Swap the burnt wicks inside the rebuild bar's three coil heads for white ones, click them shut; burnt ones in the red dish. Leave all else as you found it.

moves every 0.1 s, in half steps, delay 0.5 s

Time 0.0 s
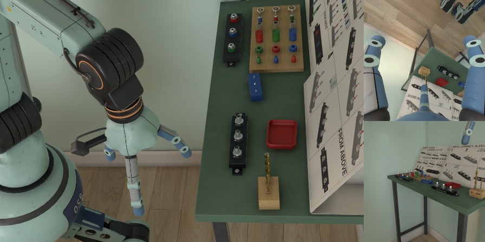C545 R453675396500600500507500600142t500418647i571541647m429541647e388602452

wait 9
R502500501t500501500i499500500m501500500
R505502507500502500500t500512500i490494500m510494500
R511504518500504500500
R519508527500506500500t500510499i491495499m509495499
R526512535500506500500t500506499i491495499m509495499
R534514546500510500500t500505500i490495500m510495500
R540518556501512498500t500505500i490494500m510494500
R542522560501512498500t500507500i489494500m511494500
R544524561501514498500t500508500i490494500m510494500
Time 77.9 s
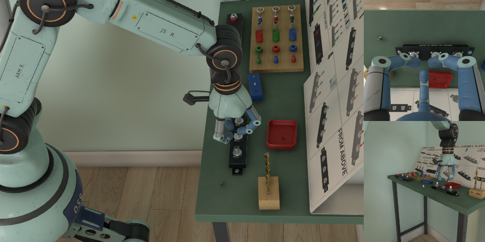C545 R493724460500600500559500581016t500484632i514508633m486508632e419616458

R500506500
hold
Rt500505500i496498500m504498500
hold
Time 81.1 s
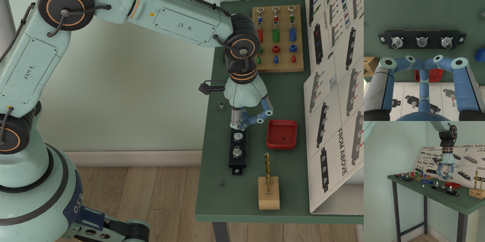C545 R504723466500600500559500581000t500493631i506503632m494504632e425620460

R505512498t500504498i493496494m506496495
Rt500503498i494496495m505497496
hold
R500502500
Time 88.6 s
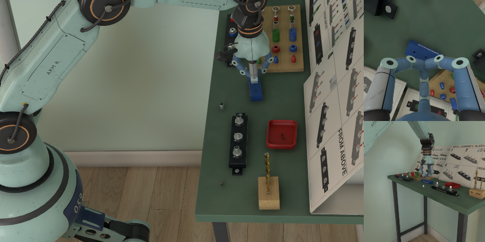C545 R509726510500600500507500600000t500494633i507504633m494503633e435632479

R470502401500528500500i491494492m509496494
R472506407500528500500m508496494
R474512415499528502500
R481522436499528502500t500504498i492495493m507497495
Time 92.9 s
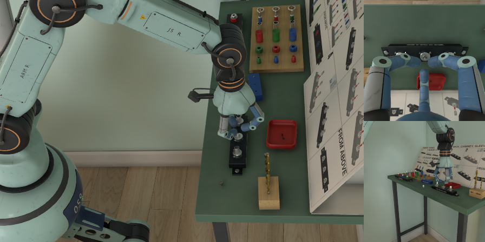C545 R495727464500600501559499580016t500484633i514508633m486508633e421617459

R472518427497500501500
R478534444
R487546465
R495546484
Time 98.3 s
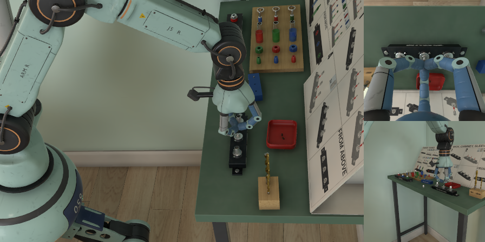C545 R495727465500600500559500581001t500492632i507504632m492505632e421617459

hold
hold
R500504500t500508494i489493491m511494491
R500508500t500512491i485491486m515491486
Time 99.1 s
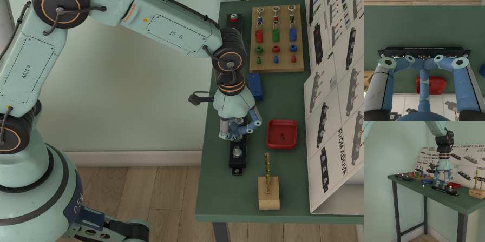C545 R495731465500600500559500581001t500492632i507504632m492505632e423618459

hold
hold
R500506500t500509493i488493490m512493490
R500500500t500500501i499500500m501500500
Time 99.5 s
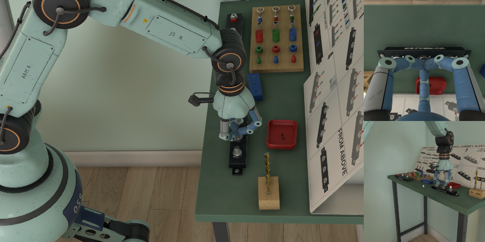C545 R495731465501600500559499581001t500492632i507504632m492505632e423618459

R500498500t500498500i502501500m498501500
Rt500495500i504502500m496502500
Rt500491500i508505500m493504500
R500498500
R500488500
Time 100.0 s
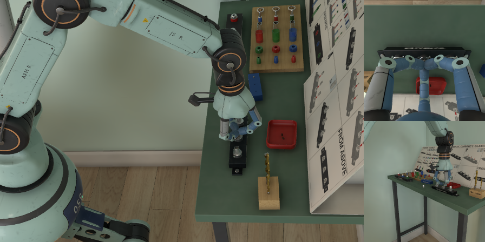C545 R495731465500600500559500581001t500492632i507504632m492505632e423618459

R499476502
R498470512
R493470528
R488476550
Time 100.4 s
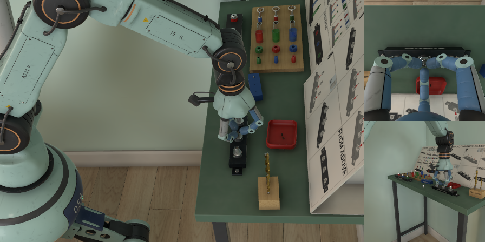C545 R495731465500600500559500581013t500485632i512507632m487507632e423618459

R482486570
R478494580
R478500584
R479508582502500501500
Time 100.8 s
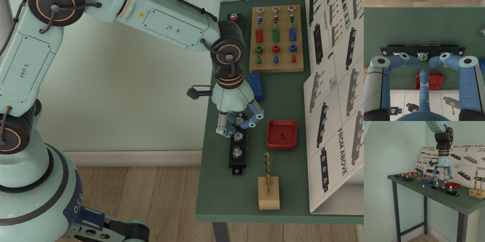C545 R494726467500600500559500580019t500483632i515509632m485509632e421617460

R480516576
R484532557
R490544538
R496544519
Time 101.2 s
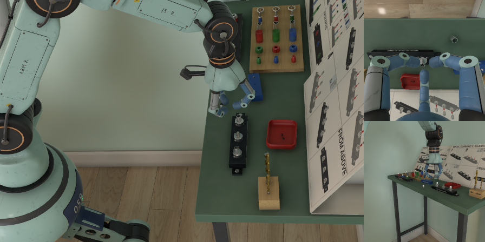C545 R490723482500600499559500581019t500483632i515509632m485509632e418615464

R499534506
R500520500
hold
hold
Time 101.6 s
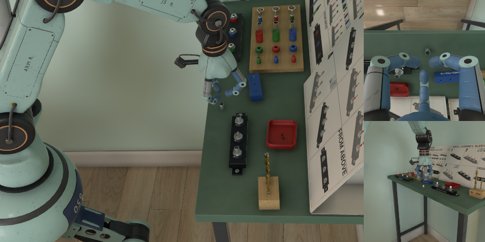C545 R487728496500600500559500581019t500483632i515509632m485509632e419616470

R498500499
R498502499
R501514498
R501526498
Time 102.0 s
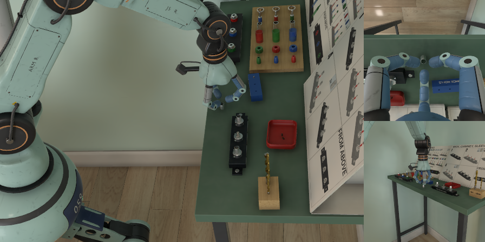C545 R486734498500600500559500581019t500483632i515509632m485509632e422619471

R501526498
R500516500
R498508499
hold
hold
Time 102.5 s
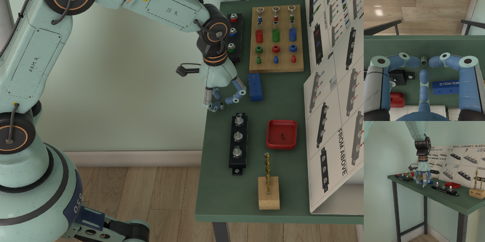C545 R486736497500600500559500581019t500483632i515509632m485509632e422619472

Rt500505500i496497500m504498500
hold
Rt500505500m504498500
Rt500504500i496498500m504498500
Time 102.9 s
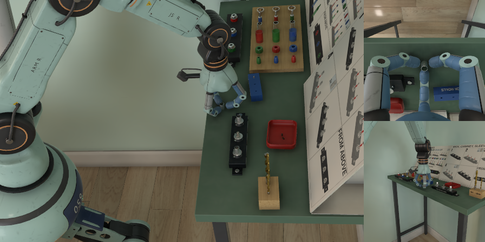C545 R486739497500600500559500581019t500483632i515509632m485509632e424621472

Rt500504500i496498500m504498500
Rt500502498i495497497m504497497
Rt500508492i487492488m513492488
Rt500514488i480489480m520488480
Rt500515488i479488480m521489480
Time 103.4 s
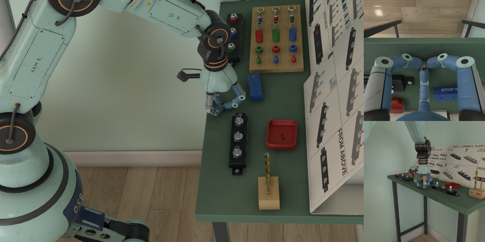C545 R486739497500600500559500581011t500488632i512507632m488507632e424621472

hold
Ri481488481
hold
hold
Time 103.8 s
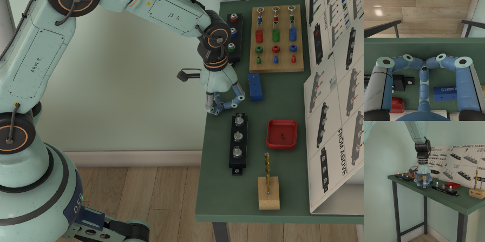C545 R486739497500600500559500581007t500489631i510505632m490506632e424620472

R500492500
R500482500
R500466500
R501452498
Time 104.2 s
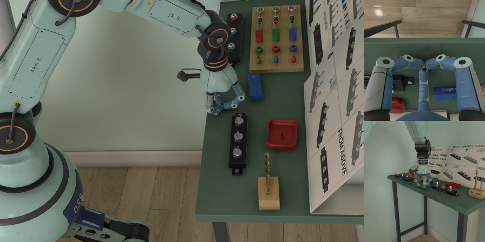C545 R486739497500600500559500581006t500490631i509506631m489505631e424621472

R502444488
R506448473
R514460450
R520474431
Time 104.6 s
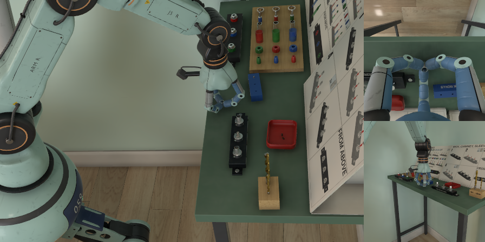C545 R486737497500600500559500581006t500490631i509506631m489505631e423620472

R522488420
R522498416i481487480m523491480
R523502417
R521506425
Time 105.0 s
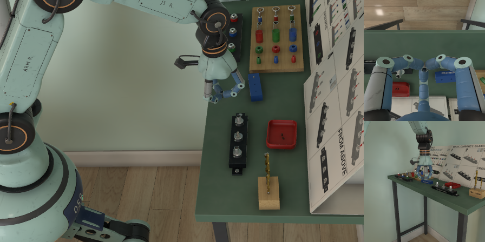C545 R487725493500600500559500581006t500490631i509506631m489505631e418616469

R516514443
R511518465
R504512484
hold
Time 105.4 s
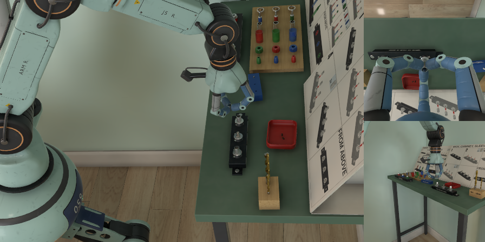C545 R492723476500600501559499580006t500490631i509506631m489505631e418615463

R500500500
hold
R500502500
R498512499
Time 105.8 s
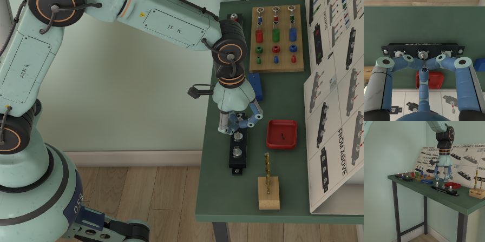C545 R495726465500600501559500581006t500490631i509506631m489505631e421617459

R497522501
R497526501
R500522500
R500516500
R500514500
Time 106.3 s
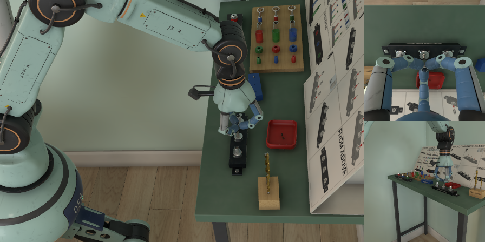C545 R495726465500600500559500581006t500490631i509506631m489505631e421617459

R500514500
R500516500i481486481m523492480
R500520500
R500528500
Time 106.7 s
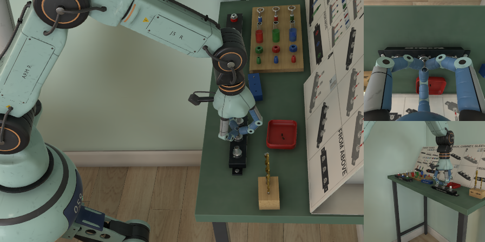C545 R495731465500600500559500581006t500490631i509506631m489505631e423619459

R500528500i480488481m521489481
hold
hold
R500512500t500508495i489493492m512494492
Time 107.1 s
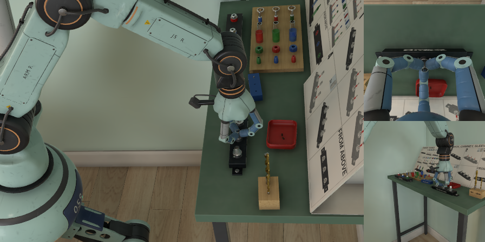C545 R495733465500600500559499581006t500490631i509506631m489505631e424619459

R500502500t500500501i499500500m501500500
R500500500t500498500i502501500m499501500
R500500500t500496500i503502500m497502500
Ri502501500
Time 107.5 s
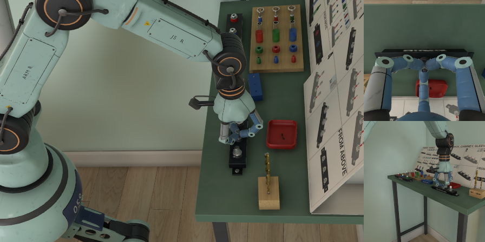C545 R495733465501600500559499581007t500490630i509506630m489505630e425619459

R500498500
R500492500t500499501i502501501m499501501
R500486500t500498501
R500476500t500498501i503501501m499501501
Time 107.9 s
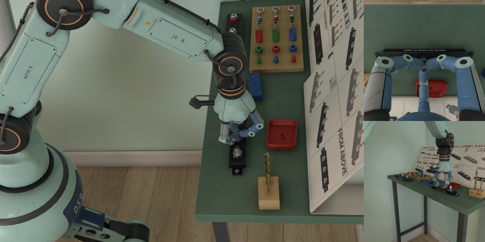C545 R495733465500600500559500581009t500488631i510507631m488505631e424619459

R501468503t500498501i502500501m499501501
R503466511m499501501
R502472524t500499501i501500501
R505484544m500501501
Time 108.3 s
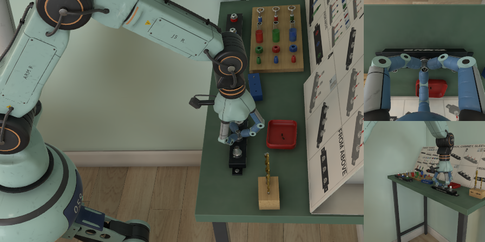C545 R495733465500600500559500580014t500485631i512508631m486507631e424619459

R508496559
R510512551
R507524533
R503518515
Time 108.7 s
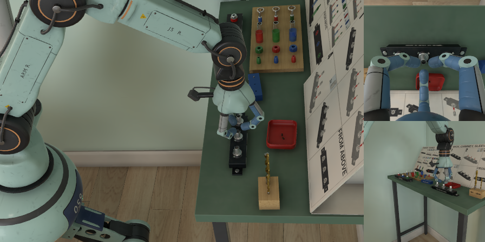C545 R495727466500600500559500580018t500483632i515508632m485508632e422617460

hold
hold
hold
R499514497
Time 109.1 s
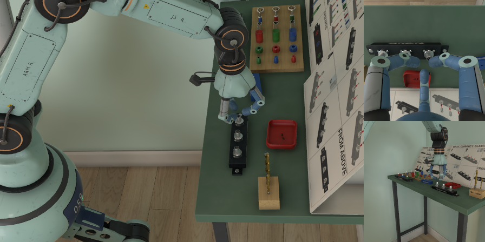C545 R496726476500600500559500580019t500483633i515509633m485509633e423618463

R499526497
R498526499
R500516500
R500508500
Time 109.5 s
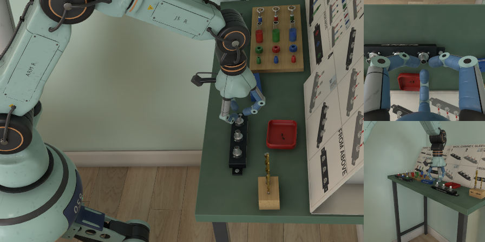C545 R497728478500600500559500581019t500483633i515509633m485509633e424619464

hold
hold
Rt500505500i496498500m505497500
hold
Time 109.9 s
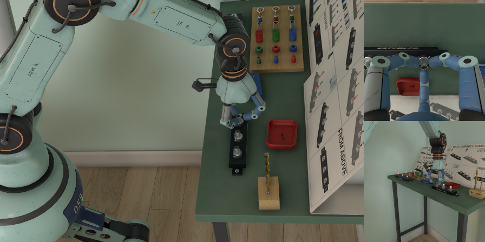C545 R497732478500600500559500581019t500483633i515509633m485509633e426621464

Rt500505500i496498500m505497500
Rt500502500i496497500m505497500
Rt500499500i496497500m501500500
Rt500504497i495497496m505497496
Rt500511492i487493488m514492487
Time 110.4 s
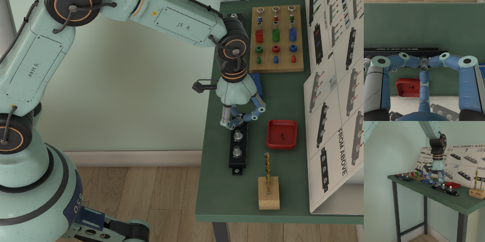C545 R497733478500600500559500581017t500484633i514508633m486508633e426621464

Rt500514490i484491485m517490484
Ri485491487m516490486
Rt500512492
hold
hold
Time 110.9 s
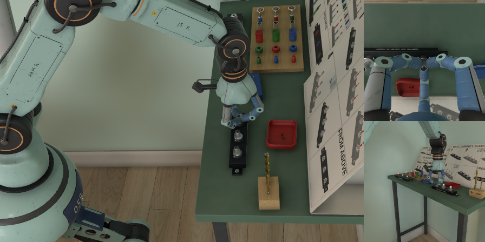C545 R497733478500600500559500581009t500487633i510506633m490506633e426621464

R500496500
R498492499
R498486499t500513491i484490486m516489485
R500480500t500514489i482489483m518488482
R500476500
R499470502
R494470510
R487474523
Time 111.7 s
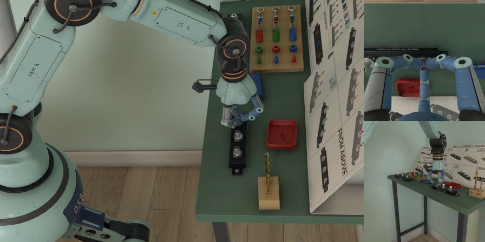C545 R497732478500600500559500581006t500488632i510506632m491506632e426621464

R479482541
R471490557
R467504564
R467516564
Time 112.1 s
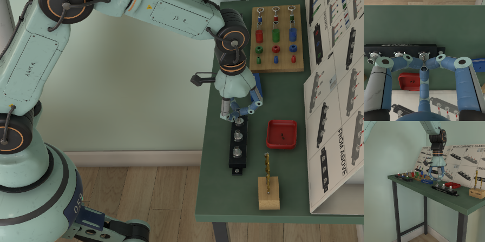C545 R496727478500600500559500580006t500488632i510506632m491505632e423619464

R474532550
R485542531
R494544515
R497538505
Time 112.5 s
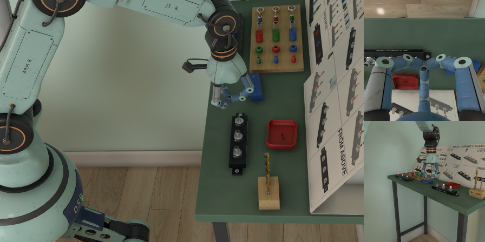C545 R491723488500600500559500581006t500488632i510506632m491505632e420616466

R500522500
hold
hold
hold
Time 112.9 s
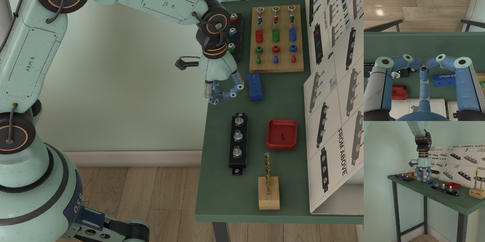C545 R486731497500600500559500581006t500488632i510506632m491505632e420617470

R500516500
R500532500
R500528500
R500514500
R500506500
